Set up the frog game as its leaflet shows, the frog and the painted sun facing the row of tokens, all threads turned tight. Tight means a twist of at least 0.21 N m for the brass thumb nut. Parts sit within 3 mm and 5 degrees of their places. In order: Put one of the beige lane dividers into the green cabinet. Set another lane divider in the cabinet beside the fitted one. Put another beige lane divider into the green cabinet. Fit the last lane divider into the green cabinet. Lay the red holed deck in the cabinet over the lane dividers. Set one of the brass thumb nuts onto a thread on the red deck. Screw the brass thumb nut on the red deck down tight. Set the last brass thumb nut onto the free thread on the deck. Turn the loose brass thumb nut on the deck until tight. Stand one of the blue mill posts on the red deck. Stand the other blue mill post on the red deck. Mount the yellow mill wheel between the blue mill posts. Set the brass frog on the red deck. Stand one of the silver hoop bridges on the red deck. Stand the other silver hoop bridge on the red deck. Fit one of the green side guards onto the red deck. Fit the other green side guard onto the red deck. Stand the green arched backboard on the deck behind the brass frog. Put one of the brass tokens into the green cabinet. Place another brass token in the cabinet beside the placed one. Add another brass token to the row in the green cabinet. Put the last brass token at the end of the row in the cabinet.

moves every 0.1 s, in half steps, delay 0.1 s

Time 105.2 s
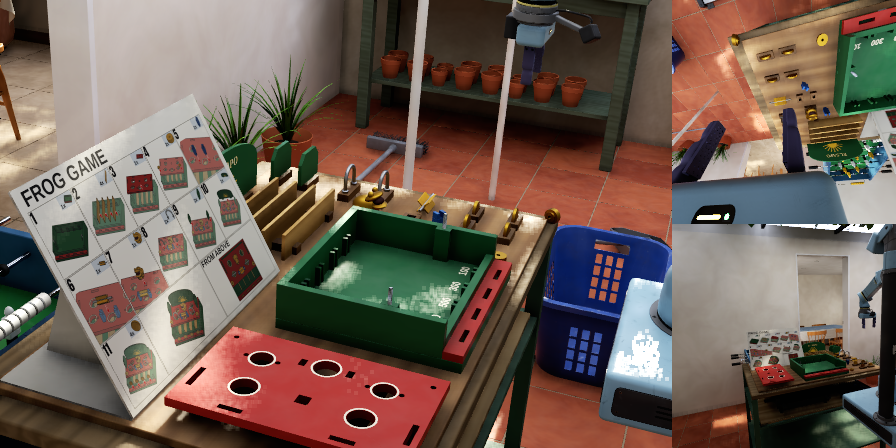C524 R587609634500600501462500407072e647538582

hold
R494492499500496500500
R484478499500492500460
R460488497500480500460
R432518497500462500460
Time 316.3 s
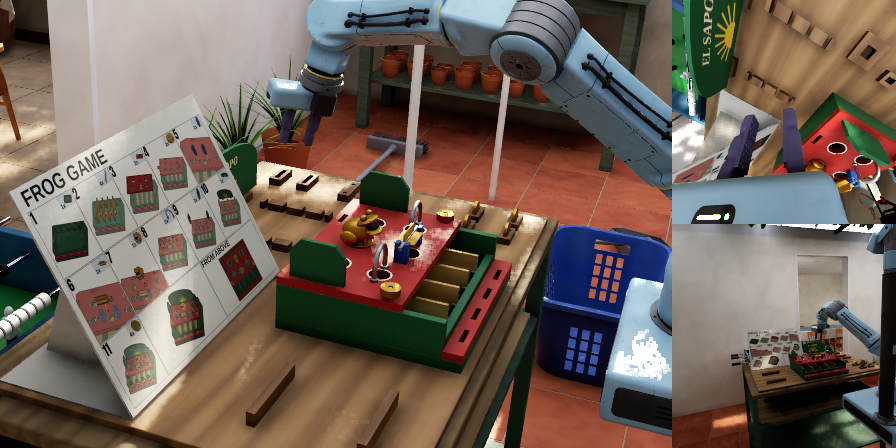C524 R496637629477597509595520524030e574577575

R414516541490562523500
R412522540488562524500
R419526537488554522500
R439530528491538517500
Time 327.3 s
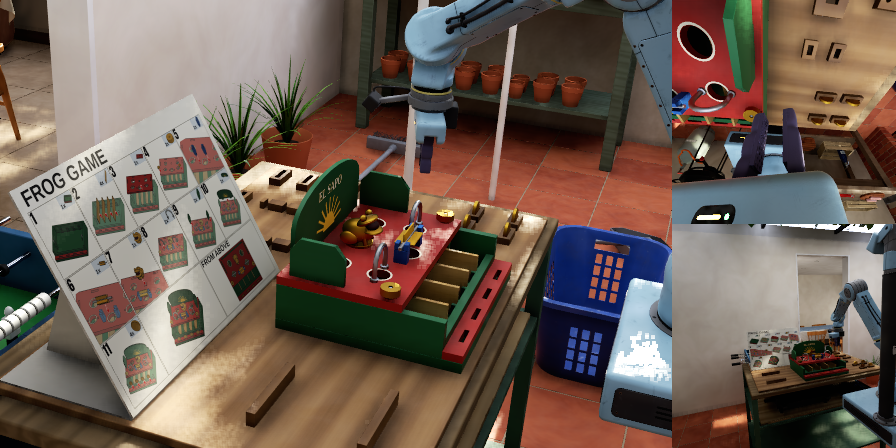C524 R547641618499600501506499600019e604552574

R541536537500434500500
R541536535500432498500
R541538535500432498500
R539540537498434500500
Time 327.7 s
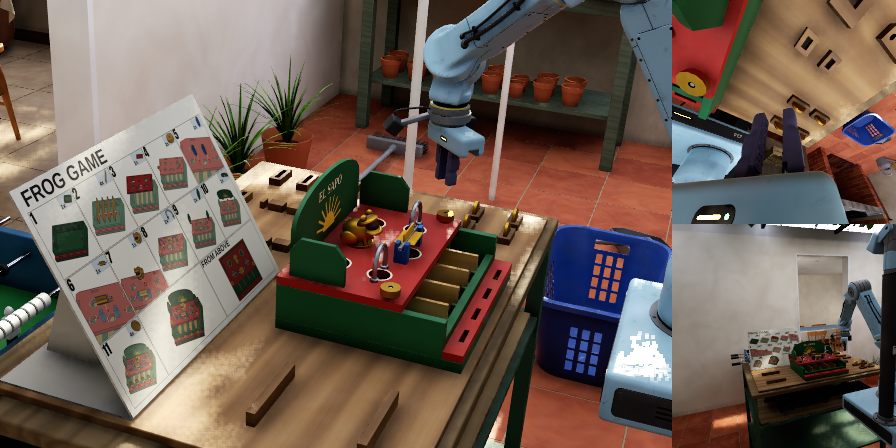C524 R556650627500600501451499587019e605551582

R541540537498434500500
R541544535500434500500
R537548532500438500500
R526548525500454500500
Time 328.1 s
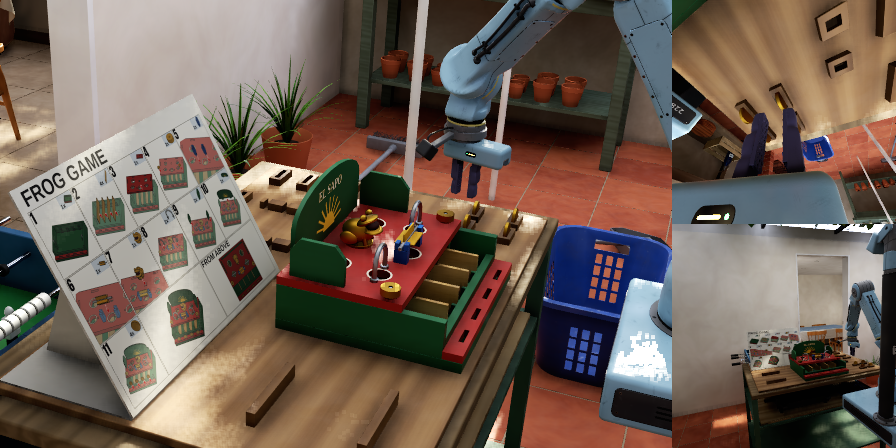C524 R565660635500600500416500554019e605552591

R514538512500474500500e479514517
R507522505e482510501
hold
R500500500500500500500
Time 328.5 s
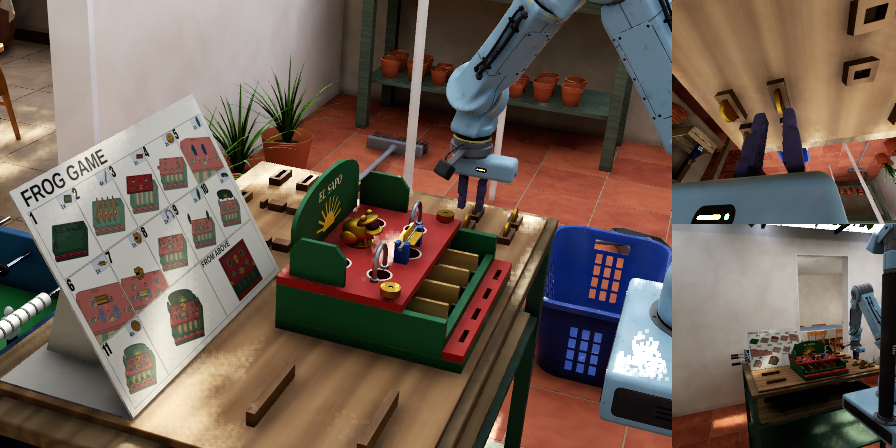C524 R568667638500600500408500539019e602555596

hold
hold
hold
R502510500
R504522499e486510502
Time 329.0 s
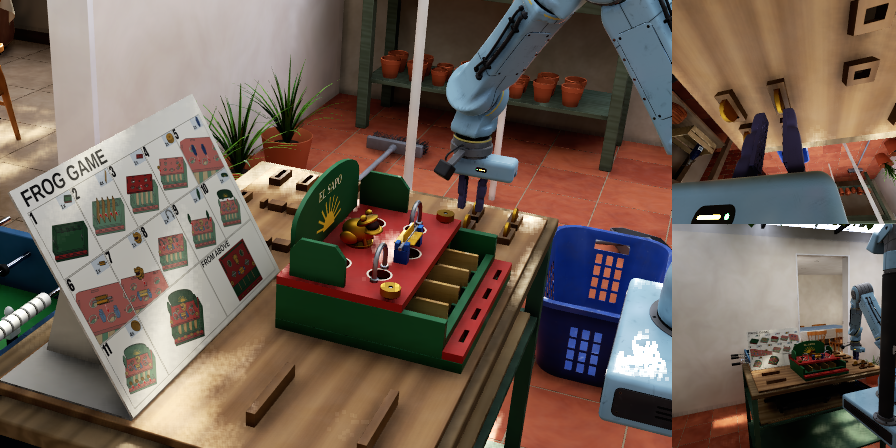C524 R568667638500600500408500538019e602555595

R502526498e480512501
R500524498e480512501
R502520500
R502516500
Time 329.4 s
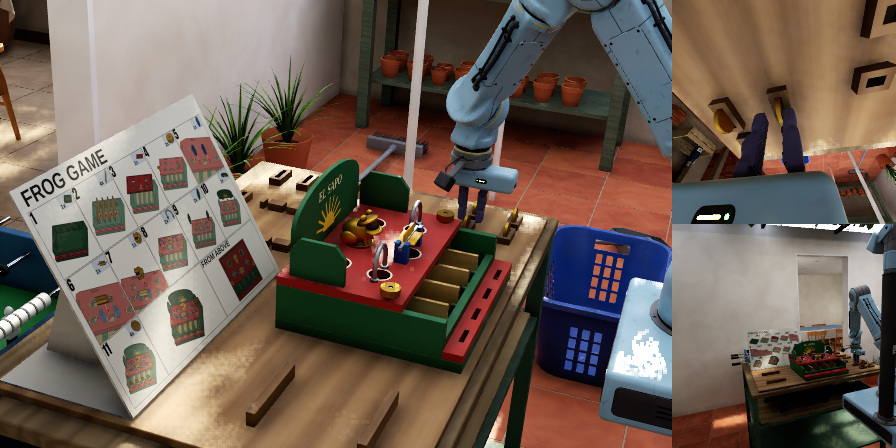C524 R569672638500600500408500538019e598557596

hold
R500504498500498500500
hold
R502500500500500500482
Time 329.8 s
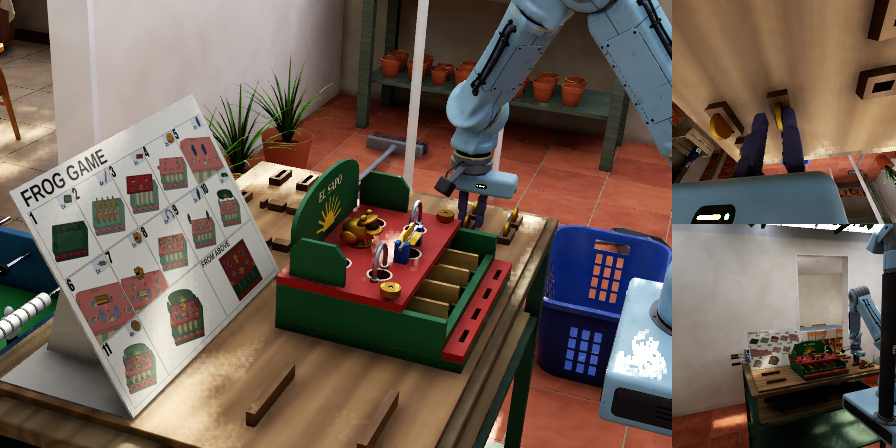C524 R569674637500600500407500538019e597558597

hold
hold
R500500500
hold
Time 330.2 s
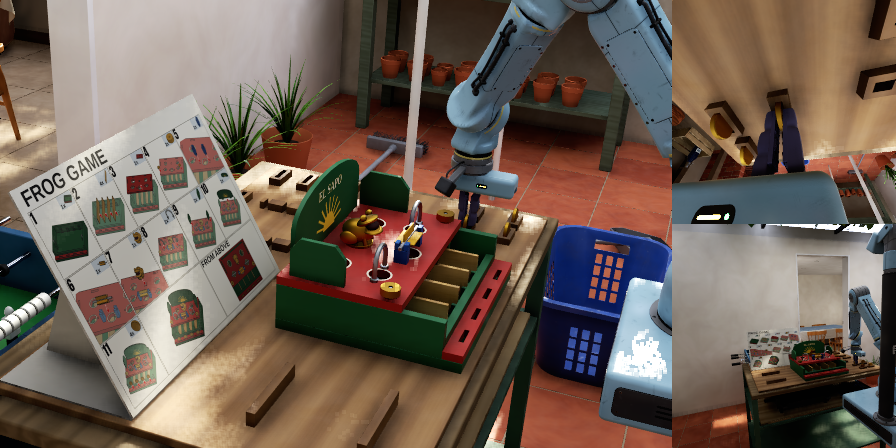C524 R569674637500600500407500538005e597558597

hold
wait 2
R500488500
R500476500
R500468500
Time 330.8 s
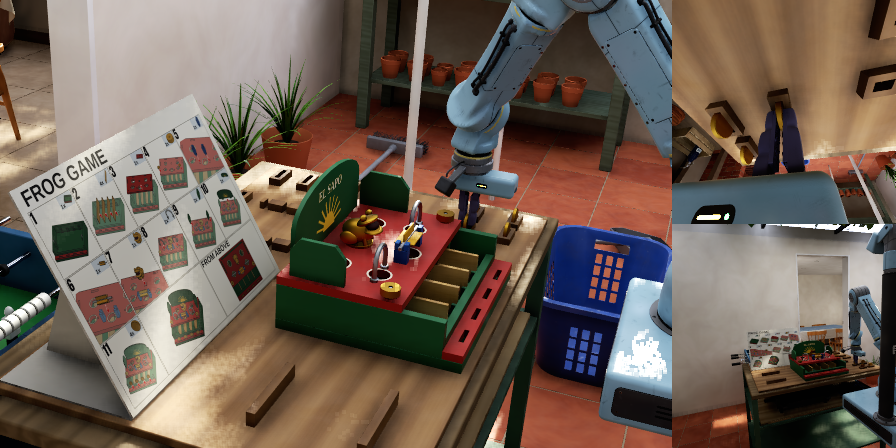C524 R569674637500600500407500538005e598558596

R498462498
R498448489
R496436475
R491436446
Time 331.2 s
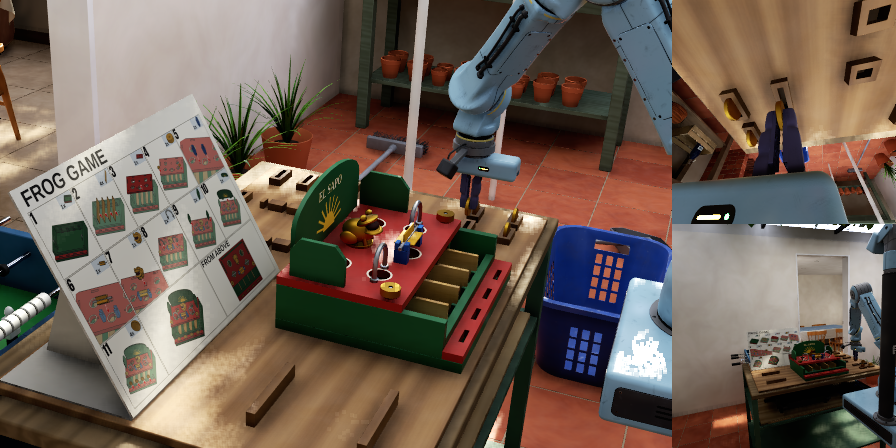C524 R569664637500600500407500538005e603554592

R488444415
R486462398
R483478392
R482492390
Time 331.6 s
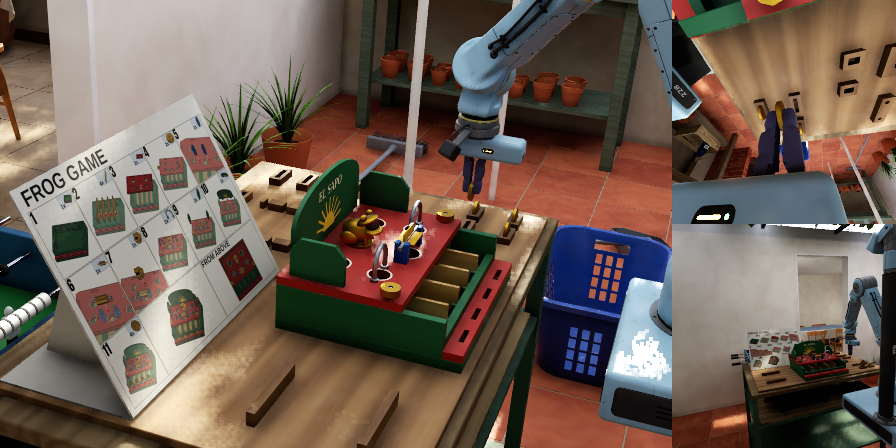C524 R566652620499600500408499538005e613547581

R482500388
R482508388
R482514390
R484516390
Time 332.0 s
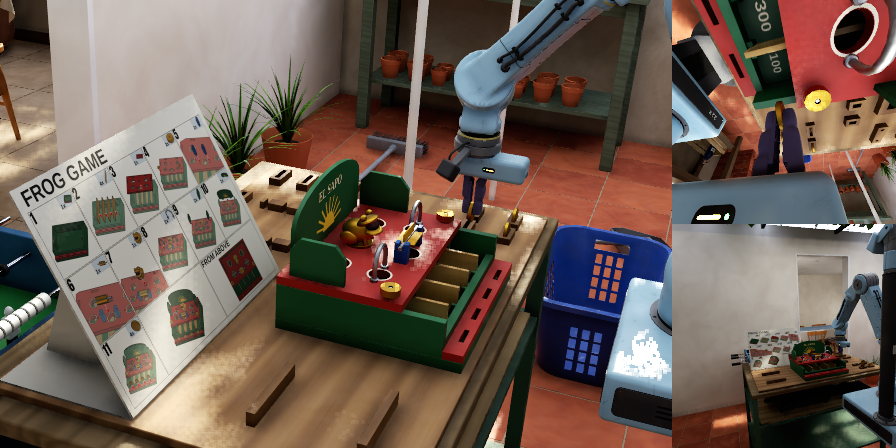C524 R563652596500600500407499538005e617545572

R484514390
R482514390
R482514388e490514436
R482514388e491518432
